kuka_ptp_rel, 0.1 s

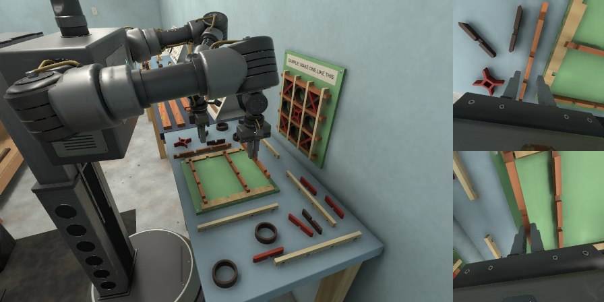R joints 98 -1 -113 85 -68 9 77, 527 -11 72, 0 0 -100, -98 -18 0, 9. L joints 100 16 -115 138 -68 -10 38, 351 148 74, 0 0 -100, 18 -98 0, 32. Torso joints 718. Base. Camera 335 -702 563, 11 83 -55, 99 -16 -3

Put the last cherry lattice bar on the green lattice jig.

R: PTP_REL {A1 -0.83, A2 -0.20, A3 -0.50, A4 -0.91, A5 0.43, A6 -0.40, A7 -0.62}
R: GRIP(0.0)
L: PTP_REL {A1 -1.47, A2 0.00, A3 -0.63, A4 -0.90, A5 0.02, A6 -1.30, A7 -0.90}
L: GRIP(24.3)
